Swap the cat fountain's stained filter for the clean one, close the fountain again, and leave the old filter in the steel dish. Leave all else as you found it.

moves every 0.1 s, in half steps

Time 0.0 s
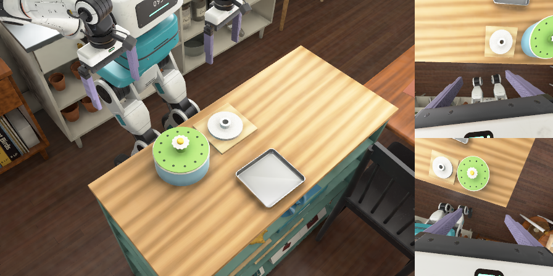C553 R435690432500600500438500422128e371646466 L508712501500600500438500421128e528670569

hold
B504500495
B514500482
B527499465
R501504496 B539498451
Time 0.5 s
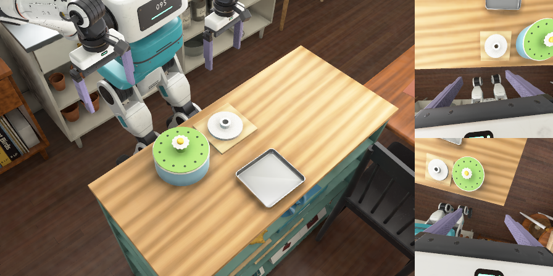C553 R431690427500600499432500426128e370646465 L509712490500600500432500426128e532670559

L500502494 B547498441
R499500499 B551497435
B550497435
B546497441
B538498452
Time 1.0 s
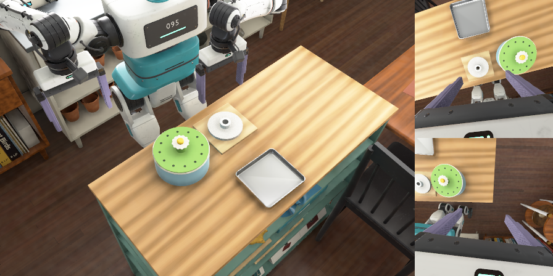C553 R415690410500600500417500444128e365646461 L506712452500600501417500444128e545670514

B526499466
R500498503 B513500482
R500498503 L500498506
hold
hold
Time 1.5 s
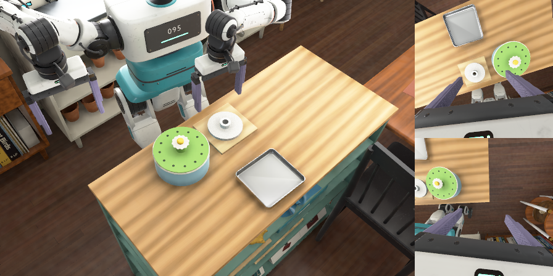C553 R412690407500600500414500448128e364646460 L504712446500600500414500448128e547670502

hold
hold
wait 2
R499500499
R491500497500502500500
R480502495499506499500
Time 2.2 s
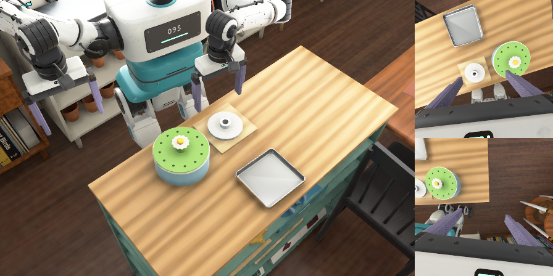C553 R411690407500600500414500449128e364646460 L504712446500600500414500448128e547670502

R467502494497510497500
R454504490496514496500
R446510487496518496500
R437516488496520496500
R432522488497520494500
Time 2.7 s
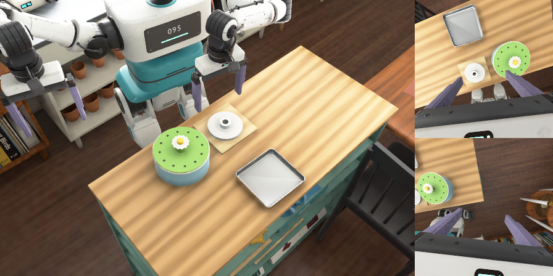C553 R400692404503600496408501460128e354653463 L504712446500600500414500448128e547670502

R430530486497522494500e452542515
R430538486498524493500e452550515
R437548488498522493500
R447558486500520492500
R460566484500518492500
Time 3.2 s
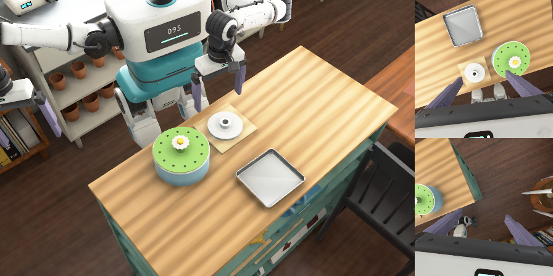C553 R380704401511599492402509482128e341669466 L504712446500600500414500448128e547670502

R475570482501516493500e474580487
R494572480501512493500e485582478
R514572477500508494500e496582469
R533566474498504496500e507578460
R552556472497502497500e519568454
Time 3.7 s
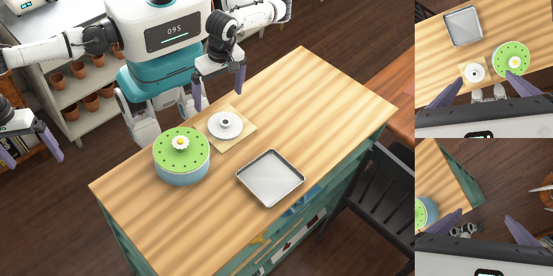C553 R381724395517598490402516492128e337692460 L504712446500600500414500448128e547670502

R567546470494498500500e531566450
R580534468492494500500e541556445 Le500500500
R590518467489492500500e547542445
R594502468484492502500e552526445
R597492473483492503500e552512451
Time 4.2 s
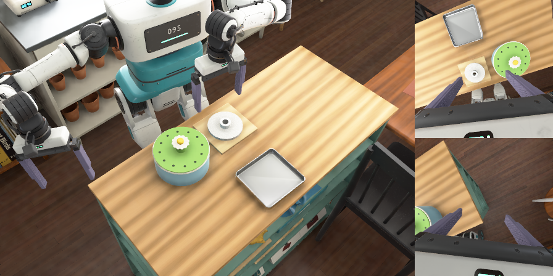C553 R403731385517597483402514486128e349706444 L504712446500600500414500448128e547670502

R596484480483490503500e555504453
R589478488485490505500e553496459
R582476492485492505500e550492465
R575472494485492505500e544486471
R565472498486492503500e539482476
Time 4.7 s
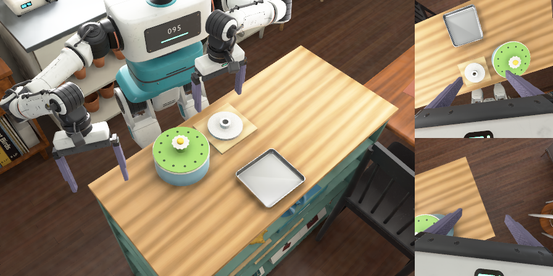C553 R427725381514594470403506476128e364704432 L504712446500600500414500448128e547670502

R554472499486494503500e535484481
R544474500487496502500e532484484
R535480500490496502500e524486487
R524486501493498502500e517488494
R514492500494498500500
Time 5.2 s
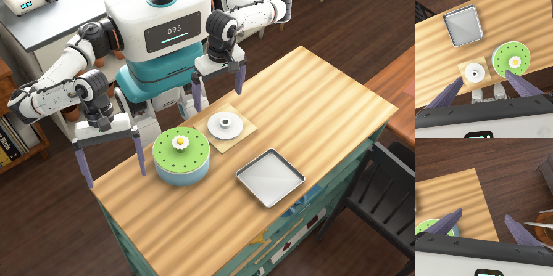C553 R439719381512591460404500472128e372700428 L504712446500600500414500448128e547670502

R504496501
hold
hold
hold
R504520498501500501468e494498503 L490506493496506499496e499492504
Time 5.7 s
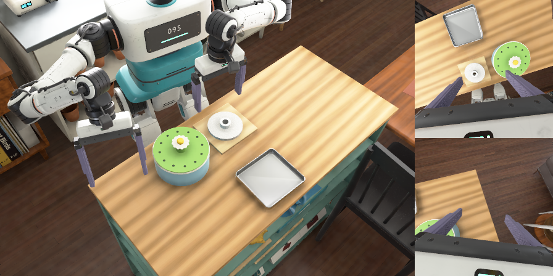C553 R439718381512591459404500471128e372700428 L504712445500600500414500449128e547670502

R508536497501500501460e490498505 L478514488490514499488e497486506
R510538498500500500460e492504503 L468522481486522498500e496494502
R510532498500500500460 L464526477483526495481
R507520498500500500463 L460526476480528495500
R503506500 L460526476482528496493
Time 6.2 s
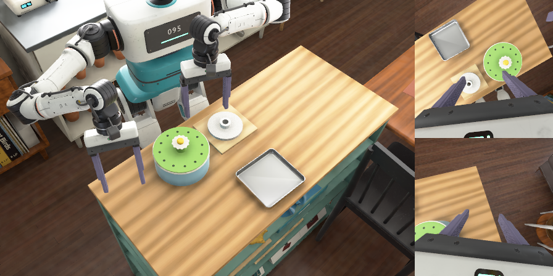C553 R442727380512591460404500471088e371701429 L495718440502599484405497470102e546669502

L460526476482528496500
L457526476482528496493
L458528477482526496500
L460528476482526496493
L460526476482528496500
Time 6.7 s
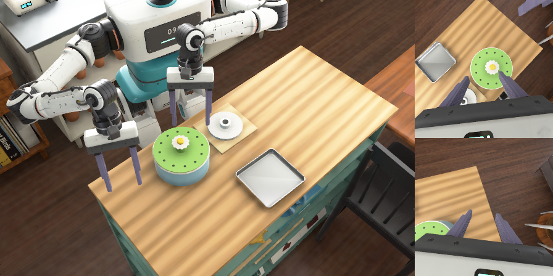C553 R442727381512591460404500471070e371701429 L483726433499594467400498497088e544673499

L461524477482526496496
L468518481484520496500e498506496
L476514488490514499500e497502497
L487506493494508500500
hold
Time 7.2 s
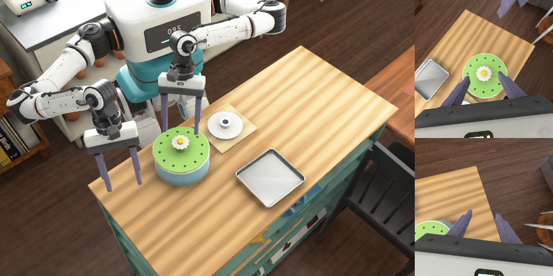C553 R441727381512591460404500471070e371701429 L476730430495591458401500511084e543675497

hold
hold
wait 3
L498518493500500500496
L498538484500500500491
L498548479
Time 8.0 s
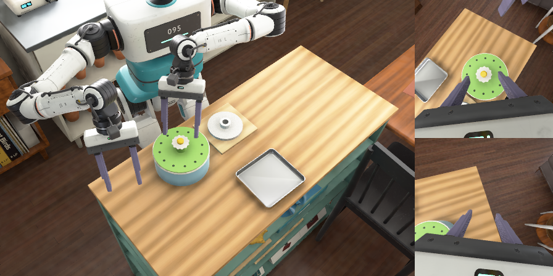C553 R442727381512591460404500471070e371701429 L476734428495591458401500511078e543678496

L498548479
L498534484
L498516493500502500460
L500506497500502500460
L500504500500500500460
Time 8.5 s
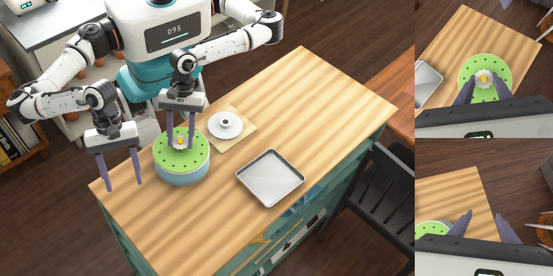C553 R442726381512591460404500471070e371701429 L476741425495591458401500512050e542682494

L500504500500500500490
L500504500500500500490
L500504500500500500490
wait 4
L500486500
R503500503500498500500 L506468503
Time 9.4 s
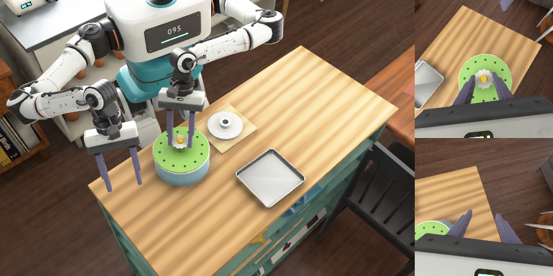C553 R442727381512591460404500471070e371701429 L476739425495591458401500512050e542682494

R513502521500492500500 L526454516
R527504545500484500500 L549454533e542474534
R541508567500476500500 L569472546e562484548
R552510579500470500500 L582490553e572498558
R555510585501468499500 L586500554503498500500
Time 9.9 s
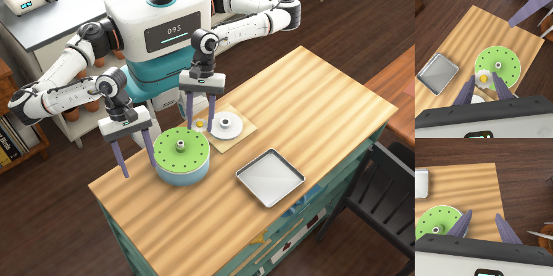C553 R452728396520591463412499452070e371701428 L493732435495590457401500512050e556678505

R555510588501468499500 L588500556
R553512586500468500500 L586500557
R553510586500468500500 L586500557
R553510586503468500500 L588500556500498500500e553512586
R549510582503470500500 L586500554e546512591
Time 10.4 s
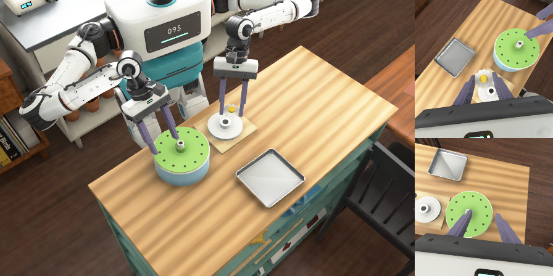C553 R467731420530591471431500428070e379703425 L518731450495590457401500510050e574682527

R539508567500476500500 L586500557e539518592
R528504546500482500500 L586500557e531518593
R515502525501490499500 L586500554
L586500554501498499500
L585500556
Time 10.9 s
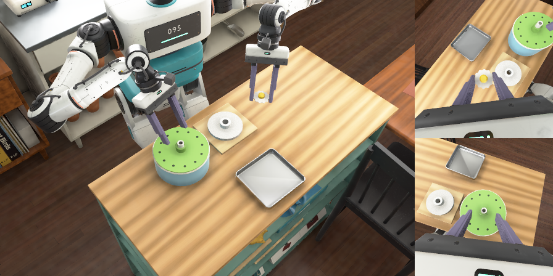C553 R472732429534590474439500421070e385703424 L542731466496590457400500510050e583688553

L582500553
L566500544
L548500531
L524500515
hold
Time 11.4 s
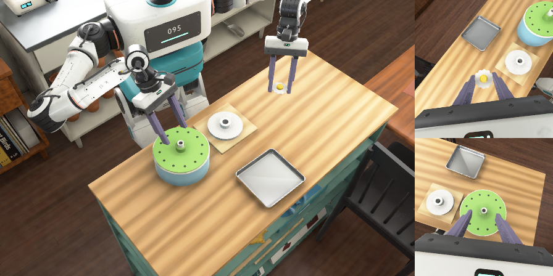C553 R472732429534590474439500421070e385703424 L555731474496590457400500510050e584692570

L501500499501498499500
hold
hold
R508518494500500500495
R515538490501500501487
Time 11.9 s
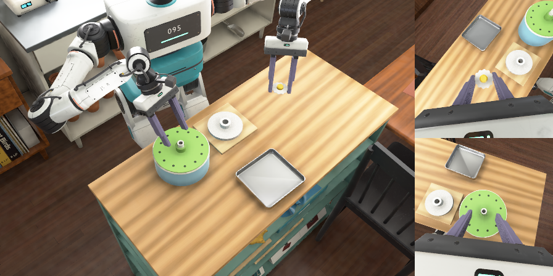C553 R474735428534591474439500421070e385704424 L555731474497591458400500509050e584692569

R519550485
R521548487
R514534491
R507516496499498499460
R501506499500498500460
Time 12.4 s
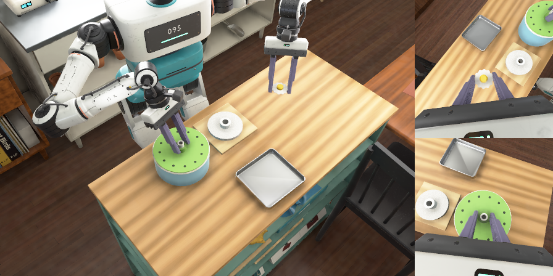C553 R477744425534591475440500420033e387709424 L555731474497591458400500509050e584692569

R500504500500500500465
hold
L500500500
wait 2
R500486500
R500466500
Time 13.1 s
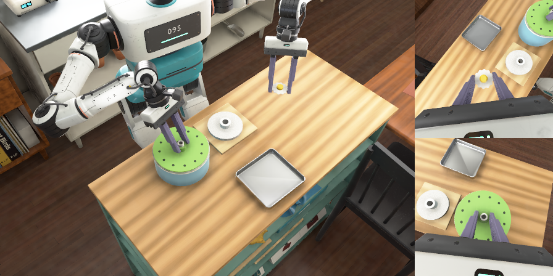C553 R477742425534591475440500420032e387709424 L555731474497591458400500509050e584692569

R500448500e513470495
R500440494500502500500e513464495
R498442465500510500500
R497454434500520500500
R493476408500528500500
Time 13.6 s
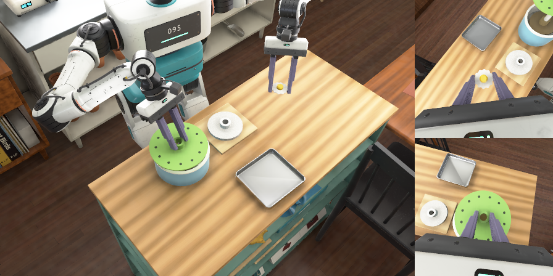C553 R477729418531591473434501425032e390701423 L555731474497591458400500509050e584692569

R492494393497532500500
R491504387497534500500
R491506387497534500500
R490512389497534500500
R492524393497534500500
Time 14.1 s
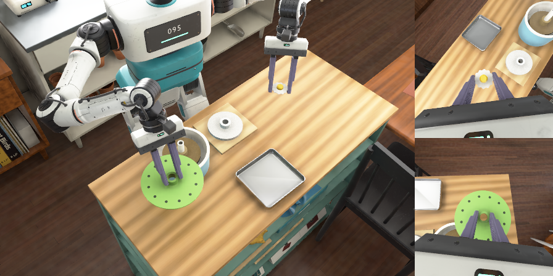C553 R473730384519591464412500453032e393701422 L555731474497591458400500509050e584692569

R493550408497528500500
R494576428497522500500e501526501
R496596455496514499500e492536503
R498602479499506499500e487542505
R500594494499502499500e486542506
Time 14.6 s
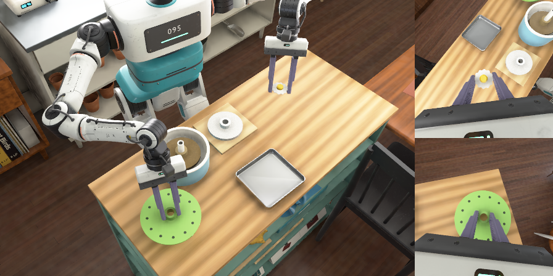C553 R472753371514591461406500466032e394709422 L555731474497591458400500509050e584692569

R499576499e489534506
R499548501500500500500e494516503
R499524501500500500534e499508501
R499508501
R499506501
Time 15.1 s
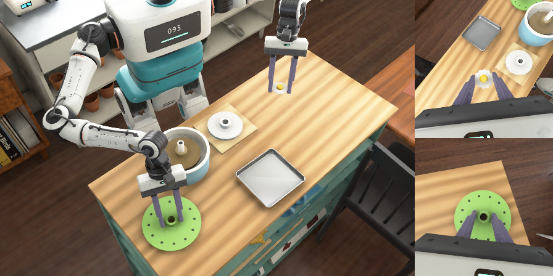C553 R472762371514591460406500466056e392714423 L555731474497591458400500509050e584692569

hold
hold
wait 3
R500474506500498500500
R500448511
R499426518500496500500
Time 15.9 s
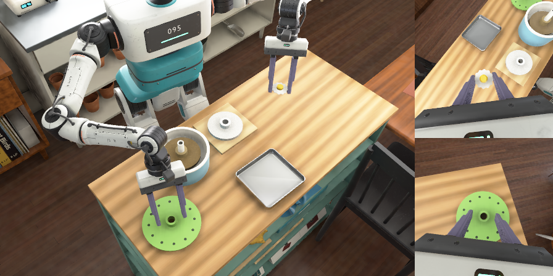C553 R472757372515591460406500465066e392712423 L555731474497591458400500509050e584692569

R501414525501492501500
R498412537501488501500
R500418552500486500500
R498436569500482500500e483470500
R497456585501476501500
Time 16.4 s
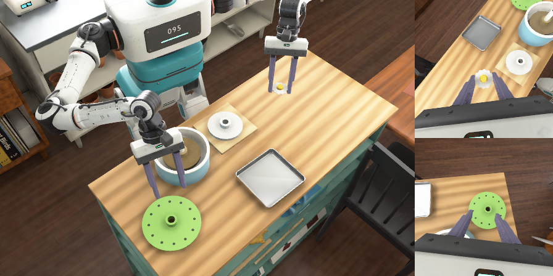C553 R472735384519590462411500454066e390703422 L555731474497591458400500509050e584692569

R495478595501474501500
R497492599503472500503
R496502601503472500500
R497504602503472500500
R497504602503472500500
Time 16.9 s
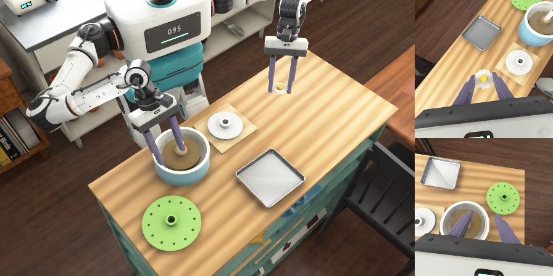C553 R471732412529590468426500433069e384703424 L555731474496591458400500509050e584692569

R496504598501472501500
R496504579501478501500
R499504557503484500500
R499504530
hold
